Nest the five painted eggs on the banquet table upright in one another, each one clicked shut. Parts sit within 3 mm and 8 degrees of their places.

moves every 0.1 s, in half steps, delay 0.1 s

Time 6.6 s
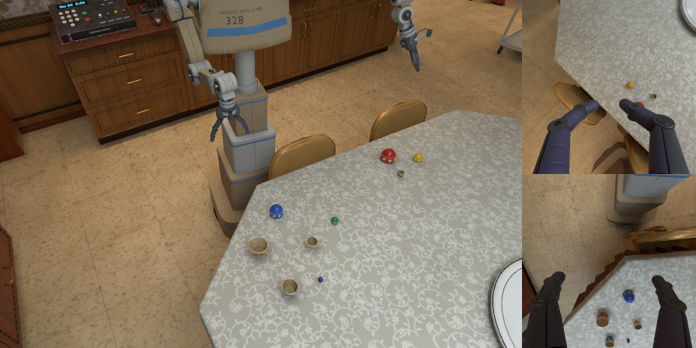C546 R467728530500600500594500535126t500426646i500574647e434690586 L667694606548587485470500404030t500524646i500477646e616621665

B501459491
L488490497 B501449489
B501444488
B501441487
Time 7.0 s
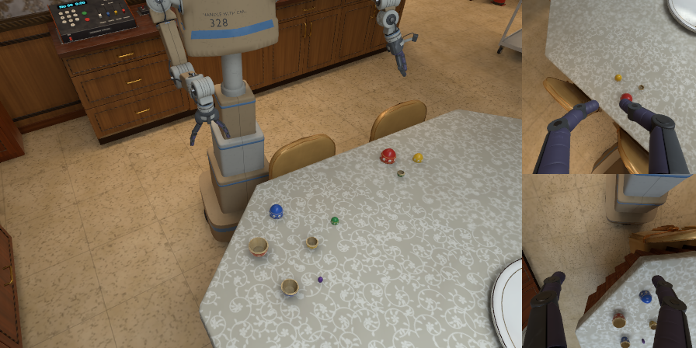C546 R444728523500600500595500532126t500426646i500574647e416690581 L647692592548586484468500405030t500524646i500477646e601621656

B501442487
B500446488
B500456490
B501466492
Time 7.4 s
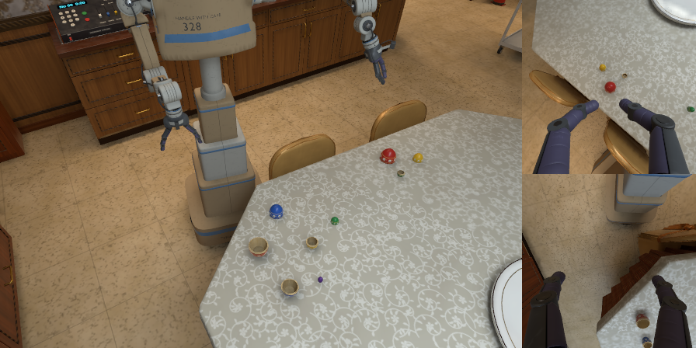C546 R417728516500600500596500529126t500426646i500574647e391690575 L622693578547587482464500407030t500524646i500477646e578621642

B501481495
B501490497
B507488493
B516477486
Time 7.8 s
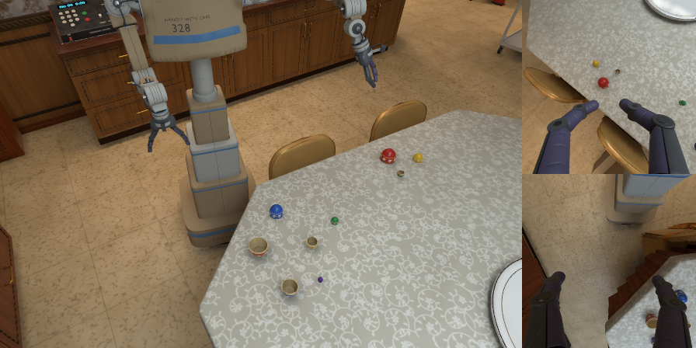C546 R408728513500600500596500527126t500426646i500574647e380690572 L614693572547587482463500407030t500524646i500477646e568621636

B522467481
B522466480
B518472483
B511485491
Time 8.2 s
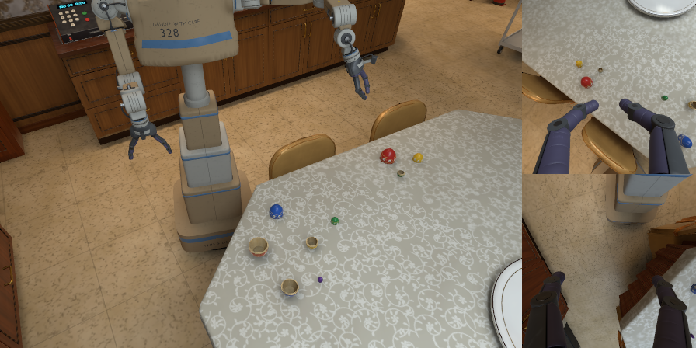C546 R390729501500600501598500522126t500426646i500574647e367690563 L599692548546586479457501410030t500524646i500477646e559621617

B505496497
B506498497
B511496495
B516494492
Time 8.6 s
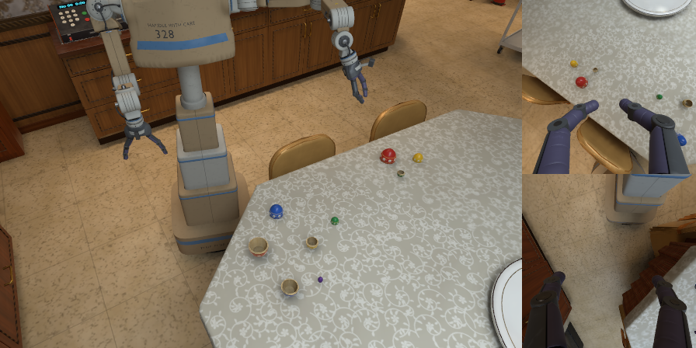C546 R388727500500600500598500521126t500426646i500574647e363690560 L598693545545587478456500410030t500524646i500477646e556622612

B522492489
B528490487
B531489486
B534488484
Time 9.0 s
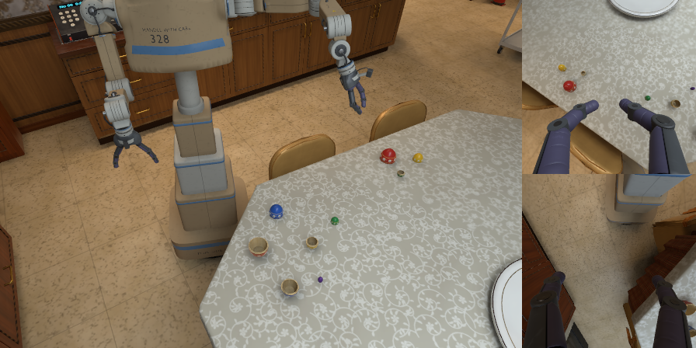C546 R381728488500600500599500517126t500426646i500574647e360689551 L592693525544587477453501412030t500524646i500477646e554621595

B537486483
B540485481
B542484480
B544484480
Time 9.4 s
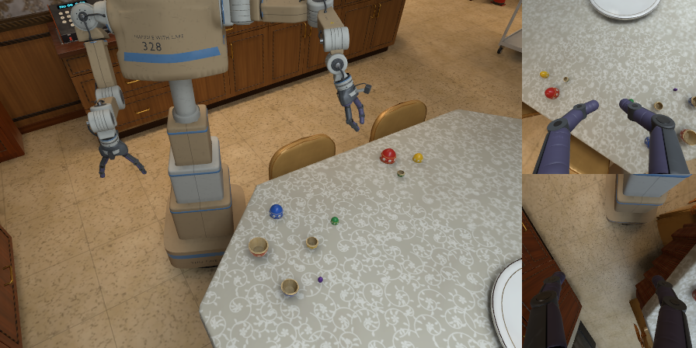C546 R372728474500600500599500512126t500426646i500574647e354690538 L585693499543587474448500414030t500524646i500477646e550621572

B544484480
B543484479
B541484480
B539485482
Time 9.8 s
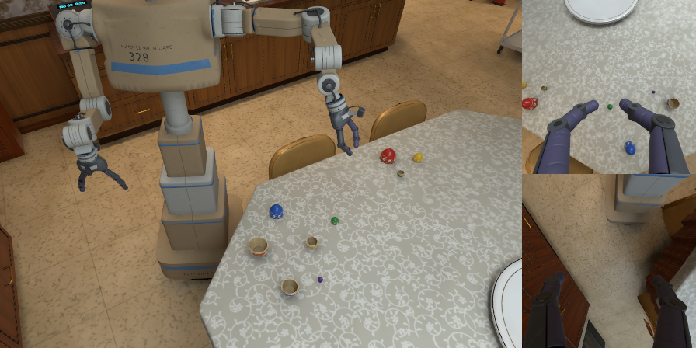C546 R360728456500600500600500505126t500426646i500574647e346690521 L574693468541587472443500418030t500524646i500477646e544621544

B537486483
B533488484
B530489486
B526491488
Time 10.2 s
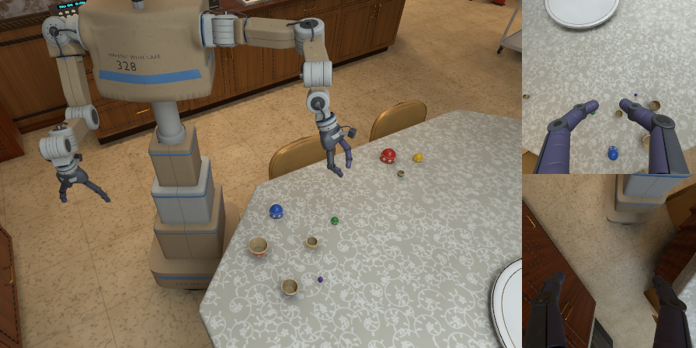C546 R349728443500600500600500500126t500426646i500574647e339690509 L563693444540587470439500421030t500524646i500477646e537621521

B520493490
B515495493
B510496496
hold
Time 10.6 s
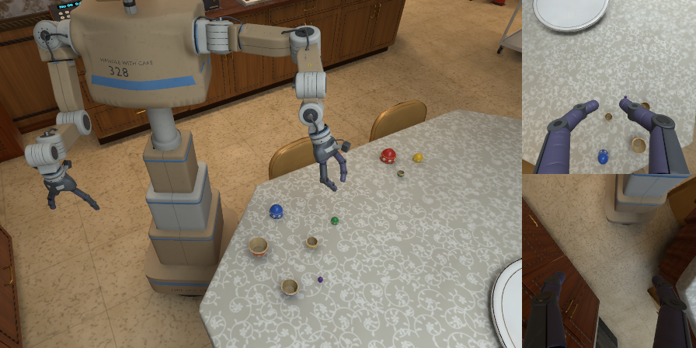C546 R344728436500600500600500498126t500426646i500574647e334690501 L558693432539587469437500422030t500524646i500477646e533621507

hold
hold
hold
hold
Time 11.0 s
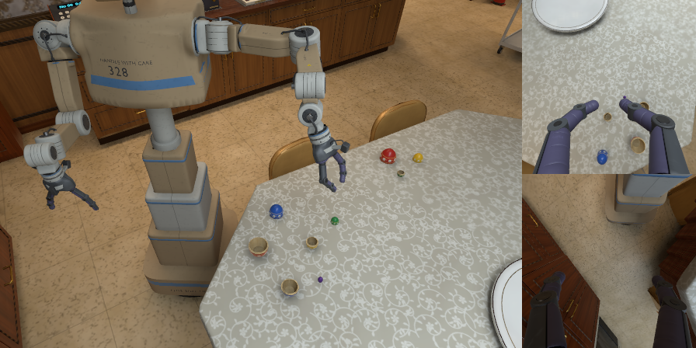C546 R343728436500600500600500498126t500426646i500574647e333690500 L558693431539587469437500422030t500524646i500477646e532621506

hold
R497502502 L497500502
R498508504e503510498 L498506504e499518496
R498518504e505520496 L499516506e499532496
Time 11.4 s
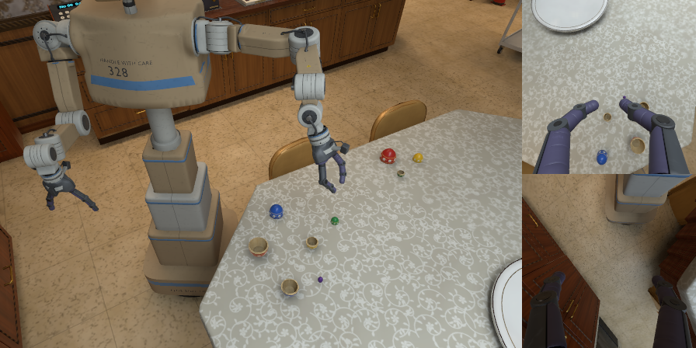C546 R343729436500600500600500498126t500426646i500574647e333690500 L557694431539587469437500422030t500524646i500477646e532621505

R500526503e504528495 L499526506e499540496
R498532501e502532496 L497532502e498544494
R497540502e502536496 L497538502e498548494
R497548502e502540499 L497546502e499552496
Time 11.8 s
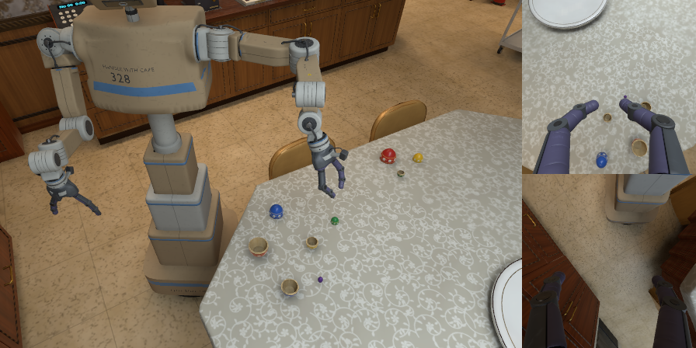C546 R343736436500600500600500498126t500426646i500574647e334696500 L558701431539587469437500422030t500524646i500477646e532630506

R500546503e500540497 L497544502e499548496
R498544504e500540497 L497542502e499548496
R497538502e502538496 L497536502e499546496
R498536501e502538496 L498536504e499544496
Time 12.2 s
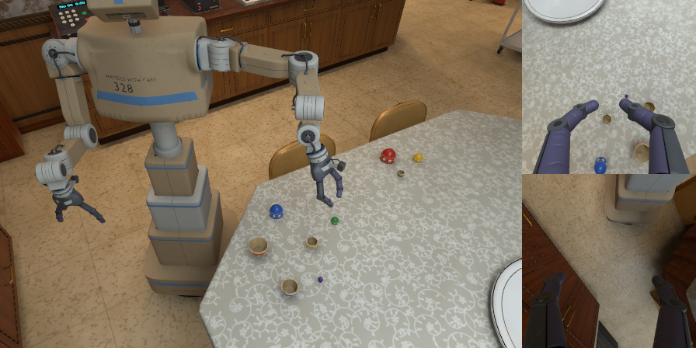C546 R343746436500600500600500498126t500426646i500574647e334705501 L557711431539587469437500422030t500524646i500477646e533641506

R500538503e502538496 L497536502e499546496
R498536504e502538496 L497536502e498544494
R497538502e502538496 L498538504e498544494
R498538501e501538494 L497534502e499544496
